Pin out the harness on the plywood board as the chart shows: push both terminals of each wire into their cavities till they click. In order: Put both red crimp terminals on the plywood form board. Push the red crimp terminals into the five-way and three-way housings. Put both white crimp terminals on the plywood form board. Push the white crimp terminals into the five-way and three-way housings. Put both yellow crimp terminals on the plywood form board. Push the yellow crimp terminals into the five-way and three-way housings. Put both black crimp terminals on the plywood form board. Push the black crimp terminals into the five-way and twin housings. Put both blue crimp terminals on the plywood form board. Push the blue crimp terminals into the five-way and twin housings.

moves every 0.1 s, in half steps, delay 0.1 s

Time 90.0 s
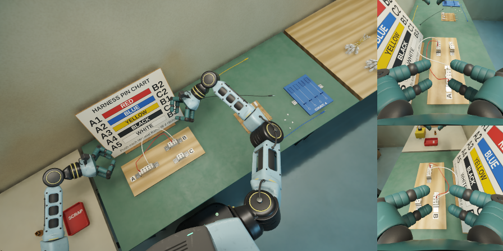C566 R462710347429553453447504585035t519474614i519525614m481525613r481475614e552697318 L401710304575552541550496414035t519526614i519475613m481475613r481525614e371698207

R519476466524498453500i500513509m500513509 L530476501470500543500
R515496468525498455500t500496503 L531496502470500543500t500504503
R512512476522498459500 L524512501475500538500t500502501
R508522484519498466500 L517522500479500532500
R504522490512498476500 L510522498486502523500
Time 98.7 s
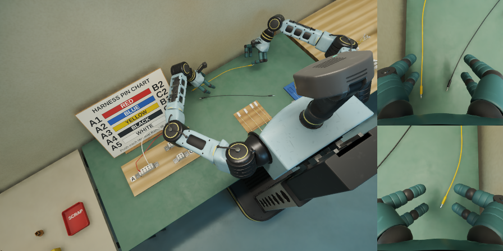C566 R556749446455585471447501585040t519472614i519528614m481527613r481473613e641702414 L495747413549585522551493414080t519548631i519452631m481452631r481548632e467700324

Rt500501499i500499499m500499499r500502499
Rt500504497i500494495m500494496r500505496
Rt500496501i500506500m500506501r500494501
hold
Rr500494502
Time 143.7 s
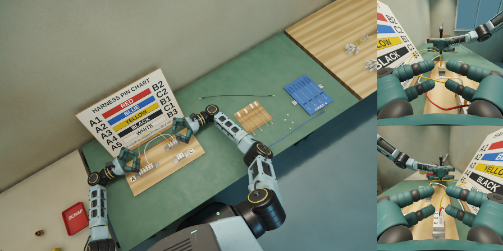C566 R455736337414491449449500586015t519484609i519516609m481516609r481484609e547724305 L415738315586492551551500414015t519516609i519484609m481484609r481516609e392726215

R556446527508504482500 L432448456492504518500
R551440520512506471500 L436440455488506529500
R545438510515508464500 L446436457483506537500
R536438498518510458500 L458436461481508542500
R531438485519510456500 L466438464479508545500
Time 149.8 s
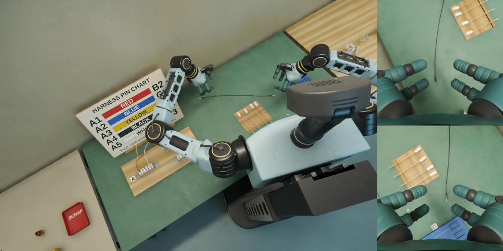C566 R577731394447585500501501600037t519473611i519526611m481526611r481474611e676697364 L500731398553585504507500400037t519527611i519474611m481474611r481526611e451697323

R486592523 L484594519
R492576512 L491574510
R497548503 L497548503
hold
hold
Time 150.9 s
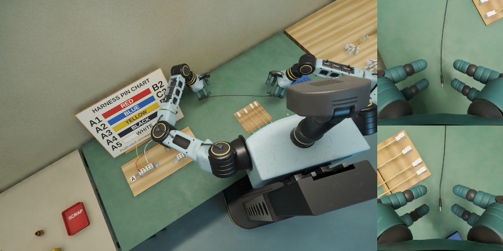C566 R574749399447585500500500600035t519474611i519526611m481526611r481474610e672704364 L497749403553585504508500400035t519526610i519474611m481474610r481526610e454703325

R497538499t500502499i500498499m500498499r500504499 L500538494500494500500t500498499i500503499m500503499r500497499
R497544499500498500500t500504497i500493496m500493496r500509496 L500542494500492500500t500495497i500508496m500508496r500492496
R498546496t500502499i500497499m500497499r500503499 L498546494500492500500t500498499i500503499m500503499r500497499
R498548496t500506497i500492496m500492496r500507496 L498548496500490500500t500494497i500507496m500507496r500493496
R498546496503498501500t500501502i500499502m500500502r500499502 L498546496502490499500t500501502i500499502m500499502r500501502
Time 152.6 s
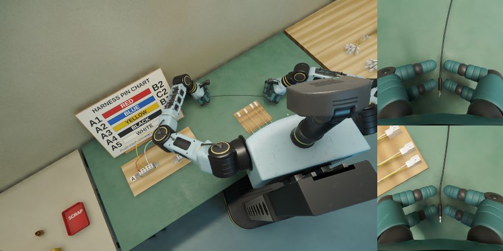C566 R573764398447585499497500600007t519489609i519512609m481512609r481488609e670709363 L496764402552585509518500402007t519511609i519488609m481488609r481512609e454708322

Rt500505500i500495500m500495500r500505500 Lt500495500i500505500m500505500r500495500
Rt500505500i500495500m500495500r500505500 L501498497t500495500i500505500m500505500r500495500
Rt500501499i500498498m500498499r500502499 Lt500499499i500502498m500502498r500498498
Ri500498497m500498498r500501498 Li500502498
R501498497i500498497r500501498 L501498497m500501498r500499498
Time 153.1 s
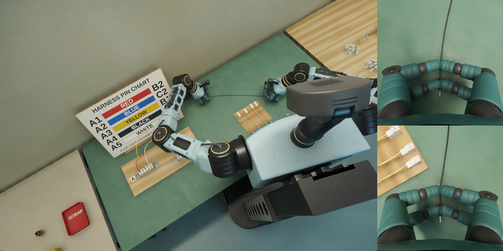C566 R573764398447585499497500600000t519494610i519507610m481507610r481493609e670709363 L496764402552585509518500402000t519506609i519493610m481493609r481507609e454708322

R502494495500498500500t500502499i500497498m500498498r500502498 L502494495500508500500
R503488492500494500500m500498499 L505488491500516500500
R504480490500488500500 L505480487500528500500
R505474485500484500500 L508474484500538500500m500502499
R505470485500482500500 L510470481500544500500
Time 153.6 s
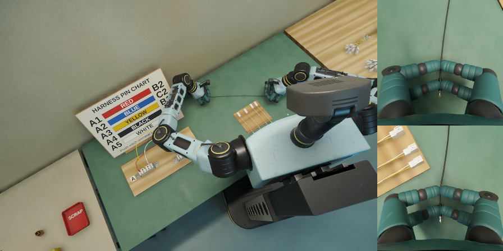C566 R574762398447585497495500600000t519494609i519507609m481507609r481493608e670709363 L497762401553585506511500401000t519507608i519493609m481493608r481507608e455707322

R504468483500480500500r500502499 L511468478500546500500
R504468483500480500500 L511466478500546500500r500498499
R503466481500480500500 L511466478500544500500
R506462478 L514460475500534500500
R511454474t500501499 L515454472
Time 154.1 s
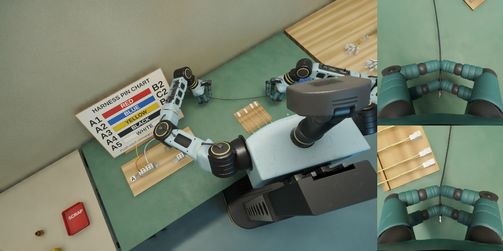C566 R575757395448585491482500598000t519494609i519507609m481507609r481493609e671707364 L499756397552585490482500402000t519507608i519493609m481493608r481507608e456705327

R516450470500496500500 L518448469
R518448469i500498499 L518448469
R512462478 L512460478
R507478486
L503490492
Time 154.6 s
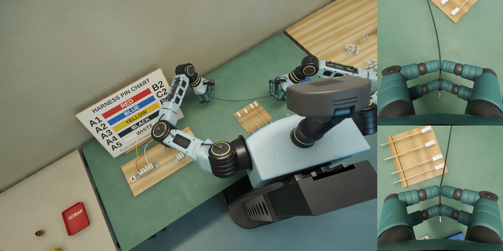C566 R577748390448585490479499598000t519494609i519507609m481507609r481493609e675702362 L502747392551585486473500404000t519507608i519493609m481493608r481507608e454703325

hold
hold
Rt500500499
hold
hold
R504486494500494500500 L504488483500496500500
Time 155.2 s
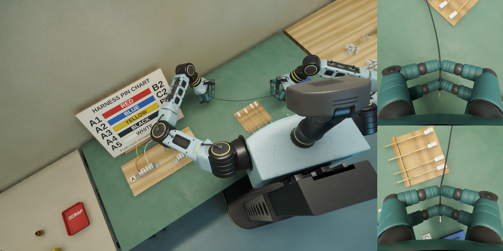C566 R577747389448585489479500598000t519493608i519506609m481507609r481493609e675701362 L502746391551585486473500404000t519507608i519493609m481493608r481507608e454703325

R509474490500490500500 L511474463500492500500
R515454483500482500500 L518454439500486500500
R521442476500476500500 L525440418500480500500
R524432475500472500500 L529432406500478500500e455464421
R525428472498468501500 L529430402499476498500
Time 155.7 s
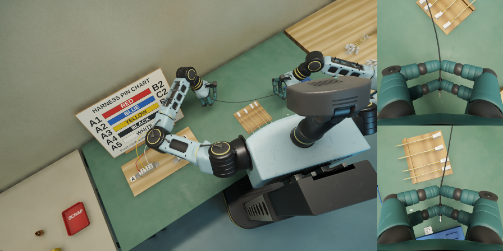C566 R580740387449585484470499595000t519493608i519506609m481507609r481493609e676699362 L505740382552585490481500402000t519507608i519493609m481493608r481507608e450701318

R526426474497468499500 L530428399499476498500
R526428474497468499500e503476507 L530430399497478499500
R521438478499474498500 L527440413497480499500
R517452482500478500500 L521452431497486499500
R511470489 L512470456
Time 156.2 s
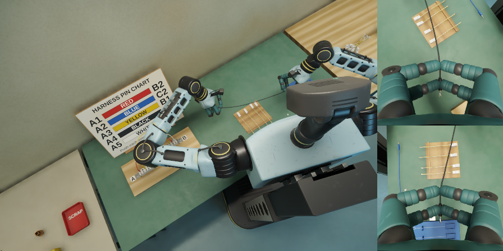C566 R585727382454585475452500588000t519493608i519506609m481507609r481493609e677694363 L510727365552585499496501400000t519507608i519493609m481493608r481507608e443692302

Rt500502500 L505484476497496499500
R503494497
hold
Rt500501499 L501498497
Ri500498498
hold
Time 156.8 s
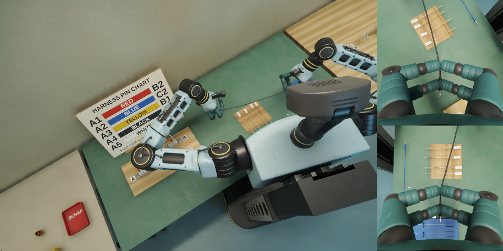C566 R586724381455585472448500585000t519494609i519506609m481507609r481493609e677693363 L511724361553585499499500400000t519507608i519493609m481493608r481507608e442690297

B498504502
B494512505
B490521508
Ri500499499 B487529511
B483537514
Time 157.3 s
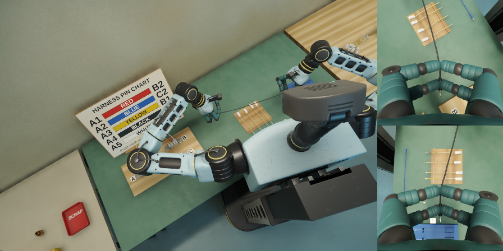C566 R580724377455585471446500584000t519494609i519506609m481507609r481493609e673693361 L506724356553585500501500400000t519507608i519493609m481493608r481507608e438689292

B479544517
B476550520
B473555522
B471559523
B470562525
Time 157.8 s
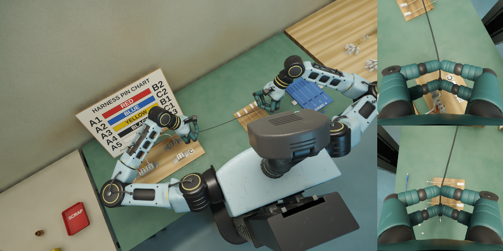C566 R552724359457585468440500580000t519494608i519507609m481507609r481493609e648693350 L480724332553585504508500400000t519507608i519493609m481493608r481507608e418689266

B469563526
B469564526
B469563525
B470562524
B472558523
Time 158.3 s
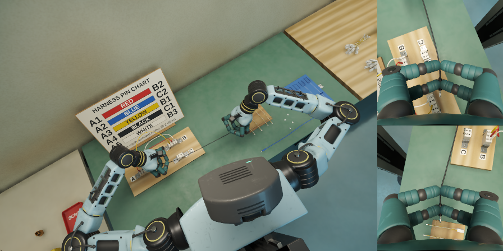C566 R518724331461585465433500574000t519494608i519507609m481507609r481493609e615693331 L449724297552585509517500401000t519507608i519493609m481493608r481507608e394690227

B474554522
B476549520
B479543517
Ri500498499 B483536514
B487528511
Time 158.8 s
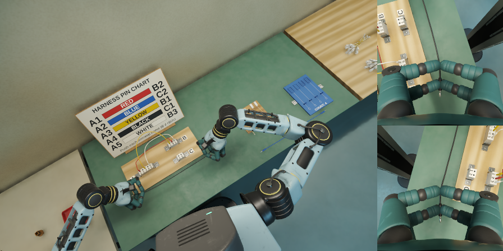C566 R494724307463585462428500569000t519494608i519507609m481507609r481493609e589693314 L427724269551585513524500403000t519507608i519493609m481493608r481507608e377690193

L505500502500500500500 B491520508
B495511504
hold
hold
L503498501
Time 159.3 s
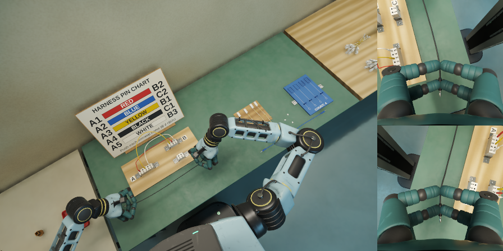C566 R488724301464585461427500568000t519494608i519507609m481507609r481493609e581693308 L422724261551585514526500403000t519507608i519493609m481493608r481507608e371690181

hold
hold
hold
hold
hold
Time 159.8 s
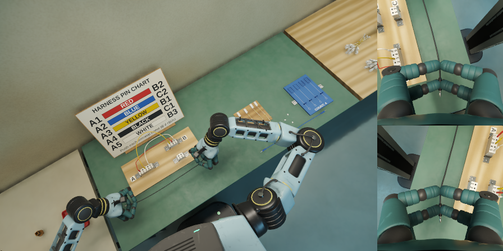C566 R488724301464585461427500568000t519494608i519507609m481507609r481493609e581693308 L422724261551585514526500403000t519507608i519493609m481493608r481507608e372690181

R501518497500494500500 L502518499500506500500
R500538496502488499500 L503540497501510502500
R497568493502480499500 L503568497499518503500
R494588491503474497500 L503588497500526504500
R489602489503468497500 L501600497500534504500
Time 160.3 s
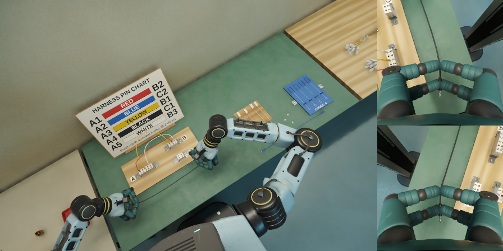C566 R488730300467585459422500563000t519494608i519507609m481507609r481493609e580695308 L422731261551585510520500402000t519507608i519493609m481493608r481507608e372691182

R483604490506464498500 L499604498500538506500
R477592486507460497500 L495592498500542506500
R470572484507456497500 L493574499501544508500
R463546483507454497500 L489546500501548508500
R456524483508452499500 L488524503501548508500
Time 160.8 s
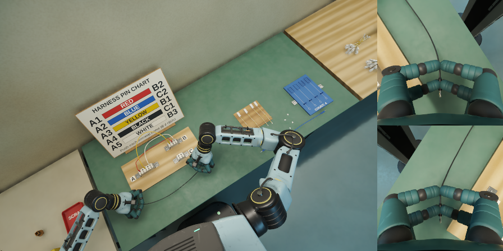C566 R484748298480587455409500541000t519494608i519507609m481507609r481493609e572705310 L421748261550587497494500400000t519507608i519493609m481493608r481507608e373699188

R452508483508452499500 L486508503501548508500
R449502482508452499500 L487502505503548507500
R448500483508452499500 L487500505503548507500
R445500481508452499500 L488500507502550506500
R445500481507452501500 L489500509502550506500
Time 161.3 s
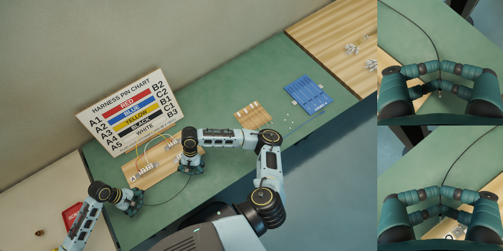C566 R475751295496589455400500510000t519494608i519507609m481507609r481493609e555711314 L418751261542589483462500407000t519507608i519493609m481493608r481507608e374702196

R444502480507452501500 L491502510503550507500
R444502480507452501500 L494502511503548507500
R446502479507452501500 L498504512505548507500
R449502480507452501500e415480504 L503504512505548507500e507498545
R450504479508454503500e421468506 L508504514504548505500
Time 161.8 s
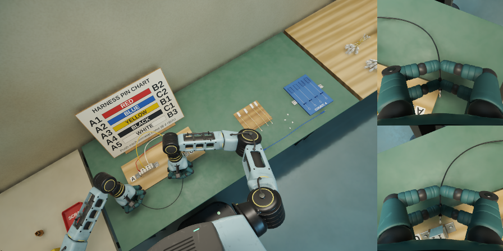C566 R464751292510591459403500477000t519494608i519507609m481507609r481493609e536712315 L416751263531591473434500425000t519507608i519493609m481493608r481507608e375704205

R456504481508454503500e428466503 L514502514504548505500
R461506484506456504500e434466501 L518504517506546504500e510494546
R469516498505466502500e450472499 L509516522505534502500e508490540
R475532512e465482499 L500532526503520503500e509494533
R482546520 L491546525
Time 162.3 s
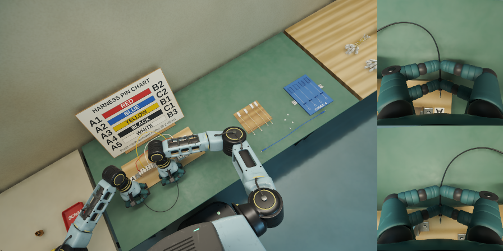C566 R456753289519592467413500451000t519494608i519507609m481507609r481493609e522706316 L418753267520592468415500447000t519507608i519493609m481493608r481507608e377703213

R488552518501498502500 L491552521
R494542511 L494542511
hold
hold
hold
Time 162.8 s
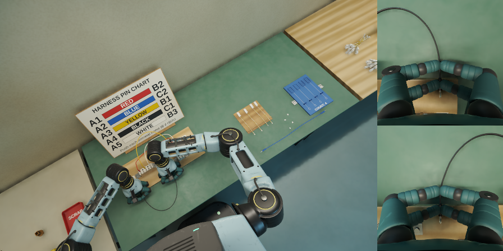C566 R453761292520593467414500449000t519494608i519507609m481507609r481493609e519707315 L416761270519593467414500449000t519507608i519493609m481493608r481507608e378704217

hold
hold
hold
hold
hold
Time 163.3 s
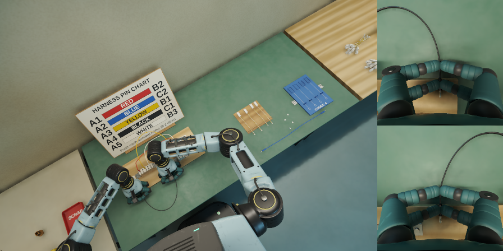C566 R453761292519593468414500449000t519494608i519507609m481507609r481493609e519707315 L416761270519593468414500449000t519507608i519493609m481493608r481507608e378704216

Rt500498500i500501499m500500499r500500499 Lt500501500i500499499m500499500r500501500
Rt500493500i500506500m500505500r500495500 Lt500506500i500494500m500494500r500506500
Rt500490500i500510500m500509500r500491500 Lt500509501i500491501m500491501r500509501
Rm500509501r500491501 Lt500508501i500492501m500492501r500508501
Rm500506500
